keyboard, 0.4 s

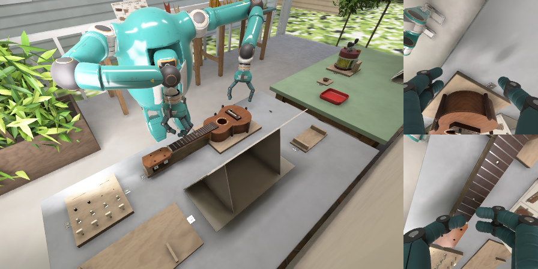R -112 528 571, 1 99 -13, 94 -5 -34, 13, tips 0 -16 130, 12 15 131, -12 14 131. L 191 587 918, -8 96 -27, 95 0 -30, 89, tips 0 54 145, 12 -53 147, -12 -53 147. Base. Camera 646, -2 68 73, 100 3 0

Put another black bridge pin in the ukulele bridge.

R> a87 f12 s68 k2 q6 j1 L> x1
